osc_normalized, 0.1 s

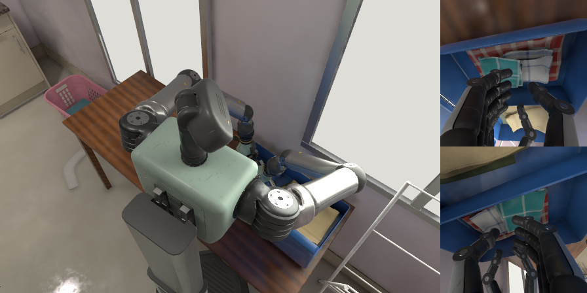R 459 -10 111, 9 38 -92, -92 38 6, 25, tips 0 -34 145, 23 6 145, 0 9 147, -23 4 144. L 501 68 115, -13 -20 -97, 93 -37 -5, 28, tips 0 34 145, 23 -11 147, 0 -11 146, -23 -10 147. Base. Camera -304 -334 1452, 49 34 -80, 57 -82 0

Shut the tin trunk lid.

[0.000, -0.034, 0.063, -0.046, 0.002, 0.063, 0.59, 0.000, 0.000, 0.000, 0.000, 0.000, 0.000, 0.000, 0.000, 0.000, 0.000, 0.000, 0.000, -0.010, 0.050, 0.057, 0.020, -0.027, 0.072, 0.56, 0.000, 0.000, 0.000, 0.000, 0.000, 0.000, 0.000, 0.000, 0.000, 0.000, 0.000, 0.000, 0.000, 0.000, 0.000]
